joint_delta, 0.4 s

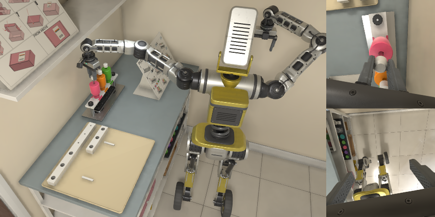R joints 144 40 -111 101 -48 99 -124, 366 -170 416, 0 0 -100, 0 -100 0, 110. L joints 109 57 73 51 -98 -97 42, 112 757 261, 0 0 -100, 47 88 0, 25. Torso joints 423. Base. Camera -1074 164 1250, 71 11 -70, 17 -99 2

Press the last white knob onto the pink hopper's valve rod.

R499495501497501500502500 L455508559501506532501475
